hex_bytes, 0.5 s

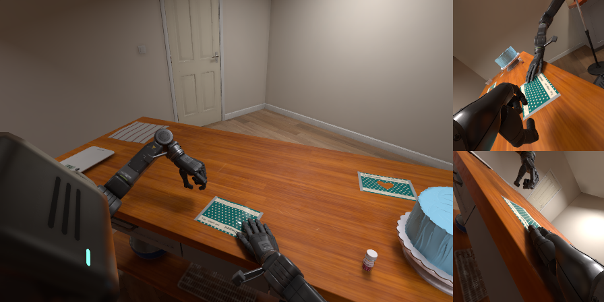R 77 665 522, -6 92 39, -19 -39 90, 30, tips 56 104 74, 26 143 96, 4 153 101, -17 144 97, -39 121 88. L -117 555 715, 23 96 -14, -83 27 50, 17, tips 17 -24 106, 17 -70 108, 6 -43 75, -10 -40 66, -22 -39 60. Camera 1513, -1 48 88, 100 2 0

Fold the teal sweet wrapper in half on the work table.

7F982C7AE800800800B9680080080080080080080080080080080080080080080080F7B785877F802800D14800800800800800800800800800800800800800800800
